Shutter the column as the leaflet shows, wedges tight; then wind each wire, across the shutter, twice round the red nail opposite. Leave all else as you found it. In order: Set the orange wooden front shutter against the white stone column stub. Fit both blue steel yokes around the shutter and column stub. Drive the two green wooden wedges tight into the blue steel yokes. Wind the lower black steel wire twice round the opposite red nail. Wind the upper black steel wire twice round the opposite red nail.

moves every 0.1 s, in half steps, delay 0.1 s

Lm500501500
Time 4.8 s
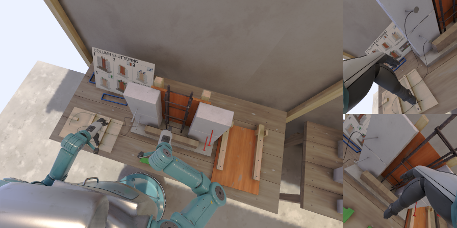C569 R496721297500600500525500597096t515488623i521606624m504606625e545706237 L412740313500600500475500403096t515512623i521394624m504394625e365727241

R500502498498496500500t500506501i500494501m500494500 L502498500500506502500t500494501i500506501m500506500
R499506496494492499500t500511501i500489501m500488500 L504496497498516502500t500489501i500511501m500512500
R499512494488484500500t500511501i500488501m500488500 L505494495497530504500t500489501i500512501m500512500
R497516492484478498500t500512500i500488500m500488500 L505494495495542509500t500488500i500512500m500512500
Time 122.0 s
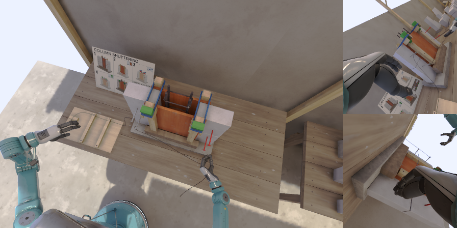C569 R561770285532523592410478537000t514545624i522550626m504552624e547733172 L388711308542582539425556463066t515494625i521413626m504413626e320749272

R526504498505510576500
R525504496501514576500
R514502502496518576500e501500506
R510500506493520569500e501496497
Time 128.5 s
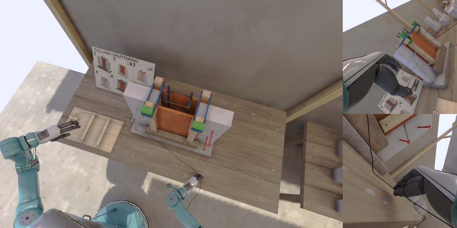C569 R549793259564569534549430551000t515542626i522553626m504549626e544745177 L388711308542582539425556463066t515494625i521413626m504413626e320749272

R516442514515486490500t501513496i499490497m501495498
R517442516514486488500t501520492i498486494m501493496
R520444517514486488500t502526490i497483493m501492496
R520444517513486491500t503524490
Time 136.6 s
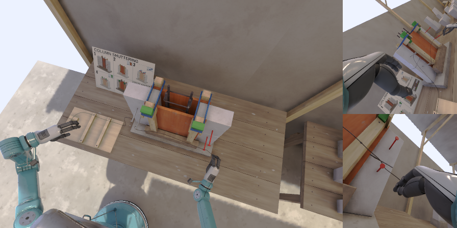C569 R565765283528538588539412526000t514552619i522548622m504550622e546737169 L388711308542582539425556463066t515494625i521413626m504413626e320749272

R493454490484500495500m500519504
R497450499486498494500i500514504m502513502
R501452502488498495500i499507501m503507500
R501468502494498496500i499505501m502502500
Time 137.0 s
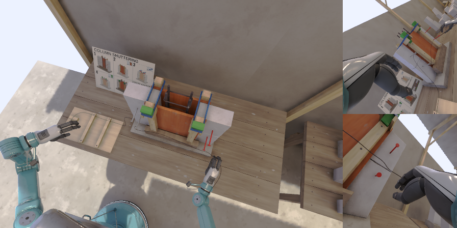C569 R563756281530547583536414536020t515532624i521563625m504570626e546730164 L388711308542582539425556463066t515494625i521413626m504413626e320749272

Rm501498499
Rm500495500
Rm500494500
Ri500501500m500493500
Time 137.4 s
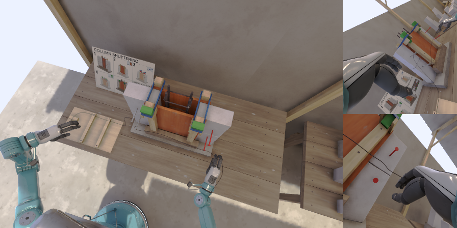C569 R563753281530548582535414538022t515530624i521565626m505570626e546730163 L388711308542582539425556463066t515494625i521413626m504413626e320749272

Ri500501500m500493499
Ri500501500m500493499
hold
Rm499495499
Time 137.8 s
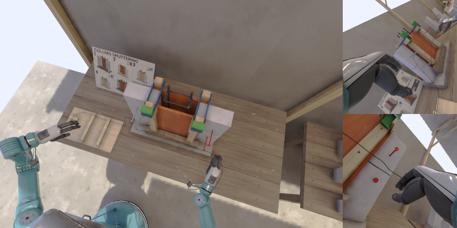C569 R563753281530548582535414538019t515530624i521563625m505565626e546730163 L388711308542582539425556463066t515494625i521413626m504413626e320749272

hold
Ri501502501m499496499
hold
hold
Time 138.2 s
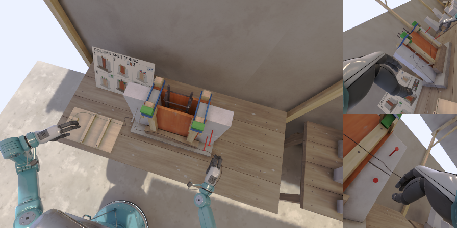C569 R563753281530548582535414538018t515530624i521563626m504563625e546730163 L388711308542582539425556463066t515494625i521413626m504413626e320749272

hold
R505506522502504499500
R510514542502508499500
R507532537503510501500i500502500
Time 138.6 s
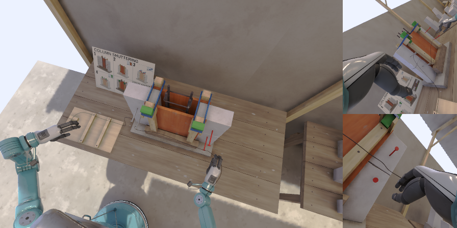C569 R564754284531547582535414536017t515530624i521563626m504562625e547733168 L388711308542582540425556463066t515494625i521413626m504413626e320749272

R505548518504510503500e499522538
R500558504503510505500m501499499e498522530
R499556503503510505500
R495560498503510505500i500503500
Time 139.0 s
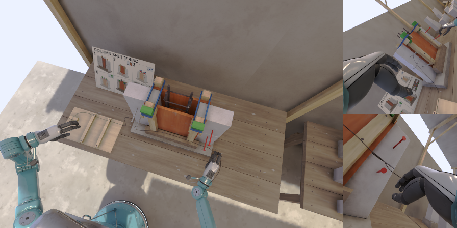C569 R565764287536547581540414532017t515530624i521563626m504562625e546738174 L388711308542582539425555463066t515494625i521413626m504413626e320749272

R492556493502512504500
R485542476499512503500m500499500
R479524459498510501500
R478510448i501500500
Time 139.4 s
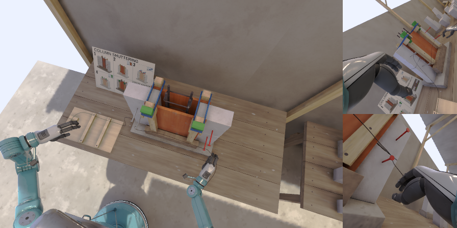C569 R563774284541547578544415528019t515530624i521565625m505563625e545742175 L388711308542582539425555463066t515494625i521413626m504413626e320749272

R475500447i500499500
R477484451500502496500i500498500
R483474457501502493500
R491480473502500495500
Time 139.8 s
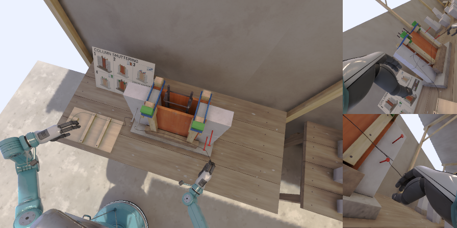C569 R558773274543547577543414528018t515531624i521564626m504562625e546737168 L388711308542582539425556463066t515494625i521413626m504413626e320749272

R496492488
Rm499500500
hold
Rm500501500
R505490502499498498500t500505500i500495500m500495500
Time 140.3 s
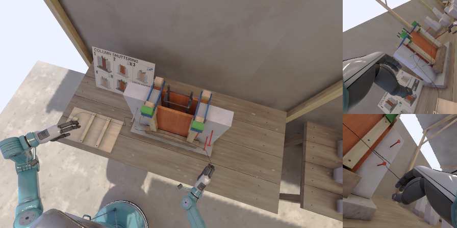C569 R557771271544546577542413527018t515531624i521564625m503563625e546736167 L388711308542582539425556463066t515494625i521413626m504413626e320749272

R516474505496494493500m501495500
R523458506495492489500t500505500i500494500
R524454508495490489500t500504500i500494500m500495500
R522454507495490489500t500504500i500494500m500495500
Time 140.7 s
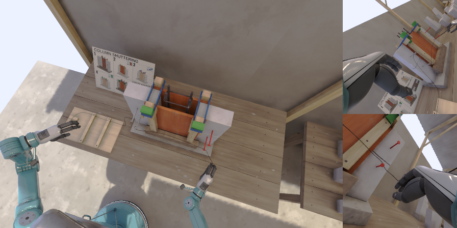C569 R561765272543546578536412532008t515535624i521558626m504558625e546732163 L388711308542582539425556463066t515494625i521413626m504413626e320749272

R522452507495492489500t500504500i500494500m500495500
R519452506495492489500t500504500i500494499m500495500
R519452506492492488500t500505500i500494499m500495500
R522456500493490490500t500505500i500495499m500495500
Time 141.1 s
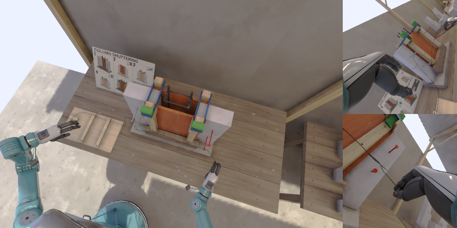C569 R565755274542546578527411538000t515540625i522551626m504552625e546727160 L388711308542582539425556463066t515494625i521413626m504413626e320749272

R530466489496488493500t500506500m500495500
R529480485498488496500t500506500
R516492492t500505498m500498499
Rt501511496i498492497m500496498
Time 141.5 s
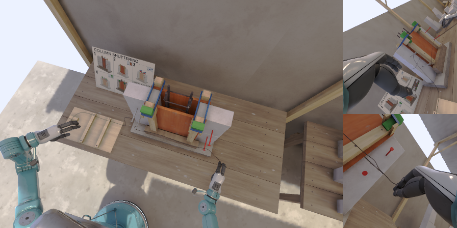C569 R570749272538547580520412542000t515541626i522550626m504548626e545724156 L388711308542582539425556463066t515494625i521413626m504413626e320749272

Rt502518494i498488495m501494497
Rt502521493i498486494m501493497
Rm501494497
hold
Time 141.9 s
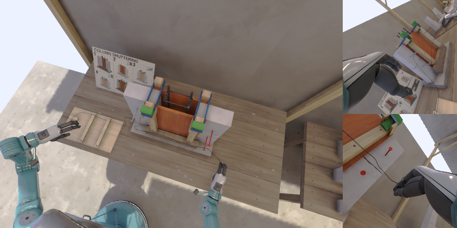C569 R571749272538547580520412542000t515544625i525548625m504547626e545724156 L388711308542582539425556463066t515494625i521413626m504413626e320749272

Ri494491496
Ri494492496
Ri495491496
Ri499488495
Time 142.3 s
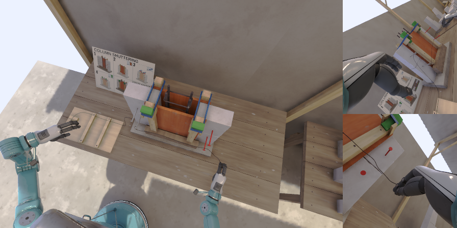C569 R570749272538547580520412542000t512545625i520548625m504549627e545724156 L388711308542582539425556463066t515494625i521413626m504413626e320749272

hold
hold
Ri495493497
hold
hold
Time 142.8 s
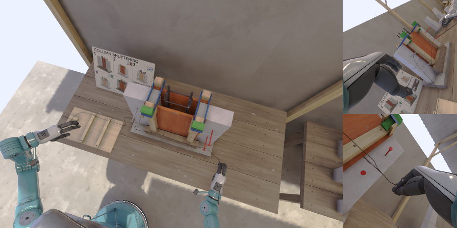C569 R570749272538547580520412542000t514547624i524545624m504549626e545724156 L388711308542582539425556463066t515494625i521413626m504413626e320749272

Ri497491496
R500500496
R496504475499504503500
R493510452496506505500
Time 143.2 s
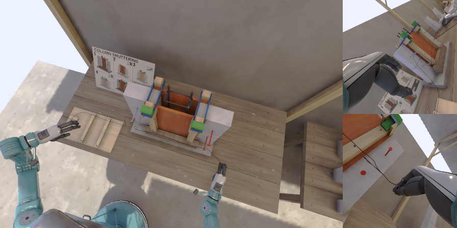C569 R570749270538547579521412542000t513547624i523546624m504549627e544723154 L388711308542582539425555463066t515494625i521413626m504413626e320749272

R494524454495504507500
R500544469494502510500
R504562487494502510500
R504568495493500508500
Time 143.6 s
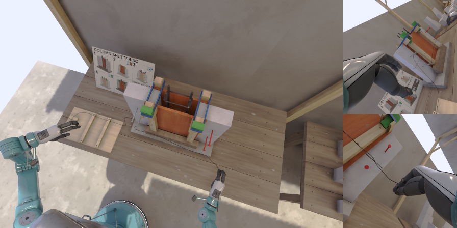C569 R570758263537553576527415545000t513547624i523546624m504549627e543720151 L388711308542582539425556463066t515494625i521413626m504413626e320749272

R505566504493498508500
R509562513491498509500
R515554529490496512500
R516544541492494511500
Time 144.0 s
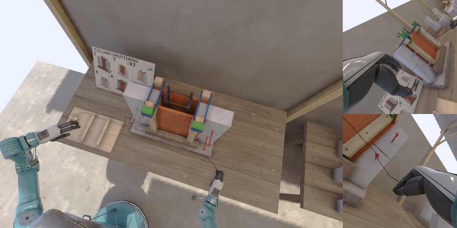C569 R571771266532560574532420551000t513547624i523546624m504549627e545726156 L388711308542582539425556463066t515494625i521413626m504413626e320749272

R511526530495494507500
R504510512
hold
hold
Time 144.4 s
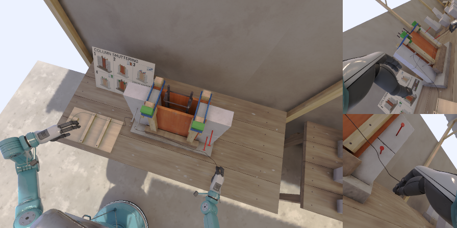C569 R573775270528562573533422554000t513547624i523546624m504549627e546729160 L388711308542582539425556463066t515494625i521413626m504413626e320749272

R502500499
R502500499
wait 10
R502500504501500502500
R511502521503494514500
R524506542506490529500
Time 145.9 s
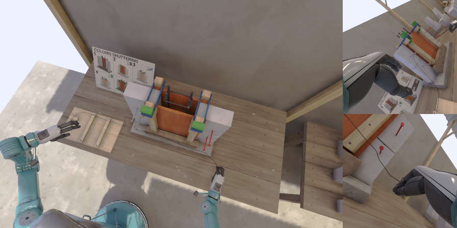C569 R573775271525563574535423553000t513547624i523546624m504549627e546730161 L388711308542582539425556463066t515494625i521413626m504413626e320749272

R531504552508488538500
R532498549513488543500e503522541
R530484541514492540500
R529468535514494536500
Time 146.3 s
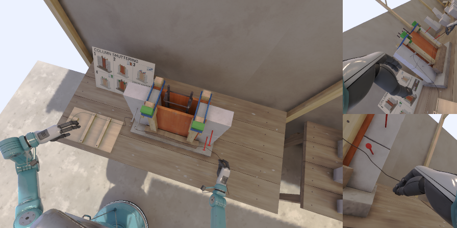C569 R579774282501560580552431551000t513547624i523546624m504549627e546734169 L388711308542582539425556463066t515494625i521413626m504413626e320749272

R526456520511494521500
R522446509505494504500
R514442502502496495500
R509440500499498489500
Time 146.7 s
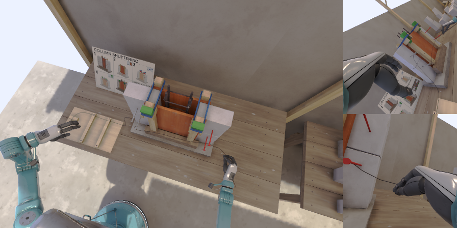C569 R583764285494557582554433550000t513547624i523546624m504549627e547733171 L388711308542582539425556463066t515494625i521413626m504413626e320749272

R504440498494498479500
R500442500491498469500
R500464500493500477500
R500486500497500490500
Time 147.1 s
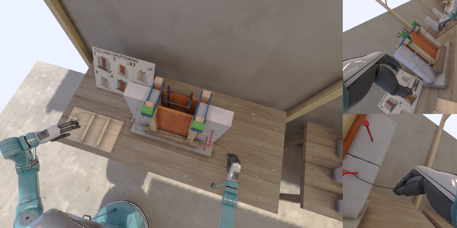C569 R584753285503561579542427554000t513547624i523546624m504549627e547730168 L388711308542582539425556463066t515494625i521413626m504413626e320749272

hold
hold
R496484497507502487500
R497470495512506476500
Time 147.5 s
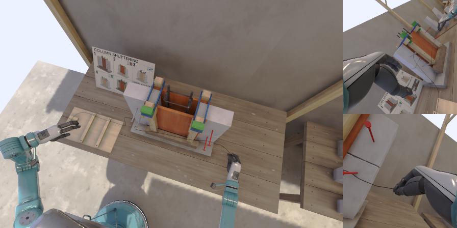C569 R584752285506560580539425553000t513547624i523546624m504549627e547730168 L388711308542582539425556463066t515494625i521413626m504413626e320749272

R496464493516508469500
R492462493517506467500
R484458495517496462500
R475454495518486455500
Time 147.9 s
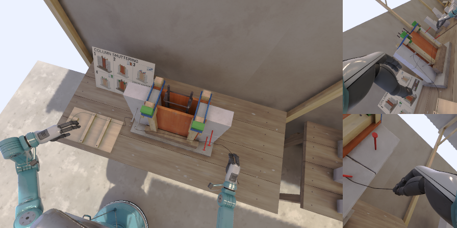C569 R583743284521546586521412542000t513547624i523546624m504549627e547729165 L388711308542582539425556463066t515494625i521413626m504413626e320749272

R465454493516484452500
R461456493511486452500
R471472497508492467500
R488488499
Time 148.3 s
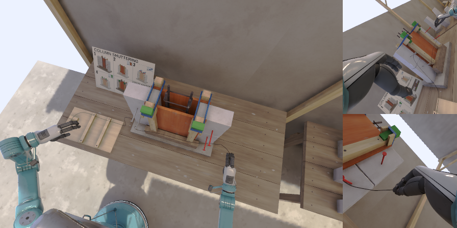C569 R576734282526531591488407535000t513547624i523546624m504549627e546728164 L388711308542582539425556463066t515494625i521413626m504413626e320749272

hold
hold
hold
R492490497503512492500
R483482493504524482500
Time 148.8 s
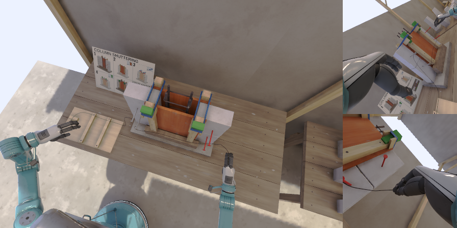C569 R576733282527530591487407535000t513547624i523546624m504549627e546728163 L388711308542582539425556463066t515494625i521413626m504413626e320749272

R472474489503526467500
R465470489502522456500
R451466491500512446500
R440464492494500440500
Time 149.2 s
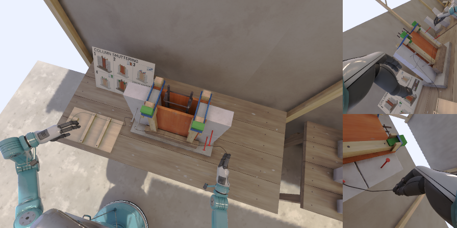C569 R570728280548518586470412536000t513547624i523546624m504549627e546726160 L388711308542582539425556463066t515494625i521413626m504413626e320749272

R435468500488496437500
R439478504487498439500
R462488504493498461500
R485494501
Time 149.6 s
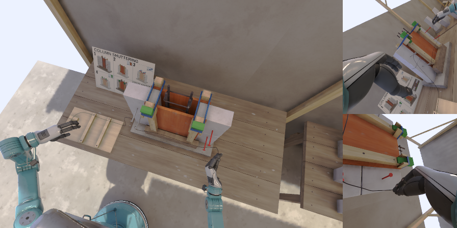C569 R558721280552503585436435541000t513547624i523546624m504548626e545724158 L388711308542582539425556463066t515494625i521413626m504413626e320749272

hold
R500498500
hold
R496492497505502497500
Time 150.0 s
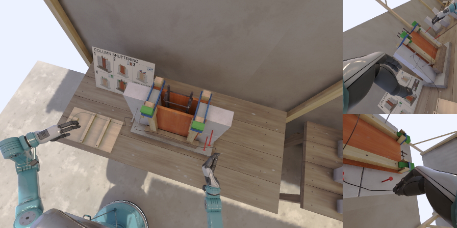C569 R557721281551502586434437541000t513547624i523546624m504548626e545724158 L388711308542582539425556463066t515494625i521413626m504413626e320749272

R488482490519508493500
R479480490520510487500
R472488498511504481500
R468488507502498472500
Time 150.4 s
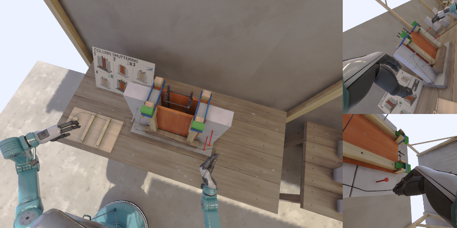C569 R554718280555489583430439538000t513548624i523546624m504549626e546725159 L388711308542582539425555463066t515494625i521413626m504413626e320749272

R465490511493494465500
R471492510492496471500
hold
R496494500
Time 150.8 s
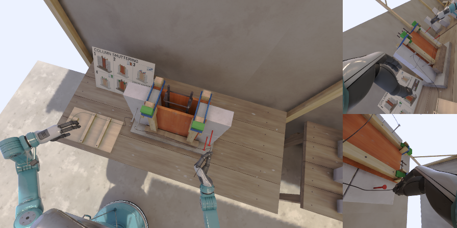C569 R548717282550483585419455538000t513548624i523546624m504549627e546725159 L388711308542582539425555463066t515494625i521413626m504413626e320749272

R500496500500498500500
hold
R499496498
R496498500504500498500t504518493i497490495m501492495
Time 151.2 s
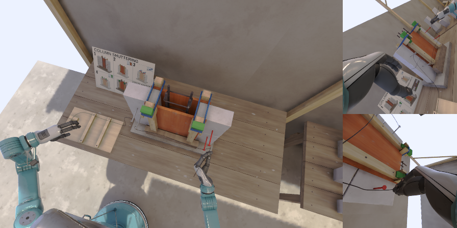C569 R548717282549483585419455538000t513548624i523546624m504549627e546725159 L388711308542582539425555463066t515494625i521413626m504413626e320749272

R481504507516504487500t504519492i496488495m501491495
R466514517527506477500t504520492
R466518531526506476500
R475514540520504478500e503536559
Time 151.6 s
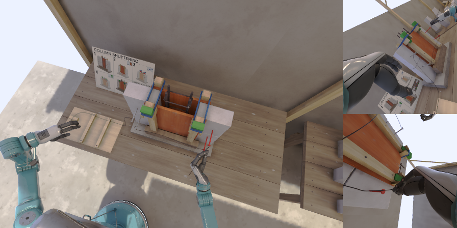C569 R543718285549465580415461535000t514548624i523545624m505549627e547731166 L388711308542582539425555463066t515494625i521413626m504413626e320749272

R486510548511502483500t503519491
R494508550507502487500
R498508548503502487500
R499508543501500488500
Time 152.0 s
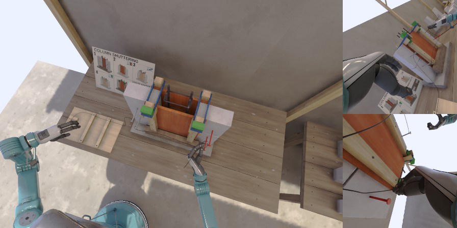C569 R541719295546455577411468534000t514548624i523545624m505549627e546736178 L388711308541582539425555463066t515494625i521413626m504413626e320749272

R499504525498500492500
R500502509
hold
R500500500
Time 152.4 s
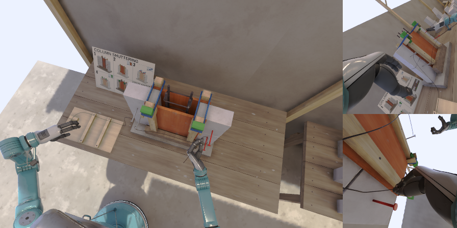C569 R541720298544454577410471534000t514548624i523545624m505549627e546737181 L388711308542582539425556463066t515494625i521413626m504413626e320749272

hold
R497500499502500499500
R483500497503502489500
R468500498504502478500
R457504499503502471500
R454508499502502470500
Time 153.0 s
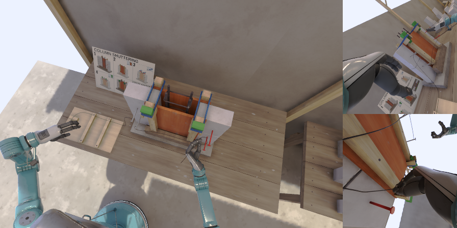C569 R537720298540448575408480535000t514548624i523544624m505549627e546738181 L388711308542582539425555463066t515494625i521413626m504413626e320749272

R457512499500502469500
R458516501497502468500
R460520500498502470500
R462524499498502470500
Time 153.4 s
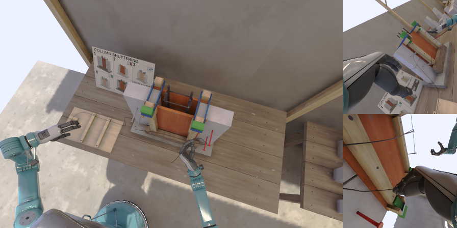C569 R528724298529442576407502537000t514548624i523544623m505549627e546739181 L388711308542582539425555463066t515494625i521413626m504413626e320749272

R466528499498500470500
R469528500497500472500
R480516501500500482500
hold
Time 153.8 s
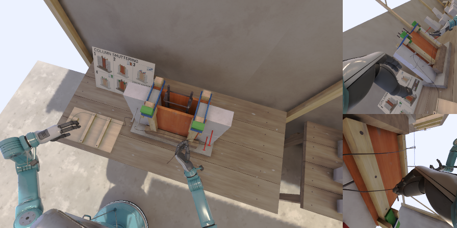C569 R522730298519438577410521538000t514548624i523544624m505549627e546739181 L388711308541582539425555463066t515494625i521413626m504413626e320749272

hold
R495496498500498500500
hold
R488508499497500490500e501492502
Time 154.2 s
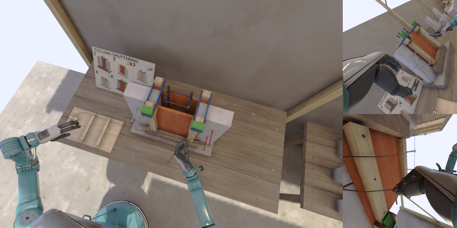C569 R522731298517438577410522538000t514548624i523544624m505549627e546739181 L388711308541582539425555463066t515494625i521413626m504413626e320749272

R475530499495502473500e501494502
R470548499493504461500
R470556499492504457500
R475560499492504457500
